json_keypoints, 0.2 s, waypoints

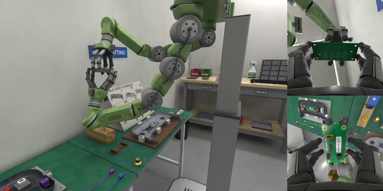R 460 353 452, -8 43 -90, 19 -88 -43, 66, tips 18 -41 146, 18 41 146, -18 41 146, -18 -41 147. L 456 353 440, 9 -44 89, 98 20 0, 119, tips 18 68 147, 18 -67 147, -18 -67 147, -18 67 147. Base. Camera -146 925 519, 51 -82 -25, -85 -52 -1
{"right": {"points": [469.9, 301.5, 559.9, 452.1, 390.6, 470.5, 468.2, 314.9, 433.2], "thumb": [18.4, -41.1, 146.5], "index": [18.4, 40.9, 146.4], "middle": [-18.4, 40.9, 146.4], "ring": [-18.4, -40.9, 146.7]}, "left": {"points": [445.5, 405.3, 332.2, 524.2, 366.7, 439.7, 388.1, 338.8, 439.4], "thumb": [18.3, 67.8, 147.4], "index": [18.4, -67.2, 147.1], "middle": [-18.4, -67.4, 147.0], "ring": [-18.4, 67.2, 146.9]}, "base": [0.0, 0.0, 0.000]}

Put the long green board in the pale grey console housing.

{"right": {"points": [469.8, 301.6, 560.1, 452.7, 387.7, 469.2, 467.5, 318.1, 434.8], "thumb": [18.4, -36.1, 146.5], "index": [18.4, 35.9, 146.4], "middle": [-18.4, 35.9, 146.4], "ring": [-18.4, -35.9, 146.7]}, "left": {"points": [445.5, 405.2, 332.3, 517.0, 365.1, 439.8, 395.1, 340.1, 439.6], "thumb": [18.3, 57.0, 149.6], "index": [18.4, -50.0, 150.1], "middle": [-18.4, -49.2, 150.1], "ring": [-18.4, 44.4, 150.8]}, "base": [0.1, 0.0, 0.000]}
